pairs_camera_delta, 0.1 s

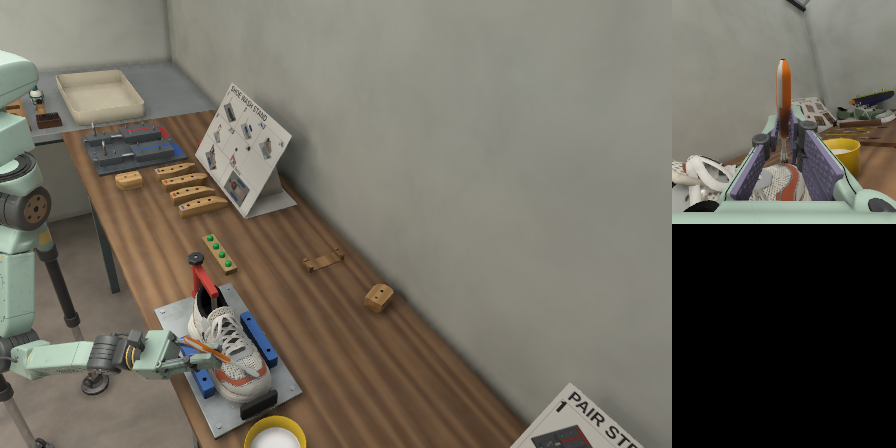R -240 250 890, 95 -9 -30, -13 76 -63, 12. Base. Camera 916, 13 -78 -61

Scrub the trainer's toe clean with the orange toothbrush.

position x=-8 y=-17 z=+2 rotation rx=+0.1 ry=+0.0 rz=+0.3 grip=-12 | base forward=+0 left=+0 turn_left=+0.0
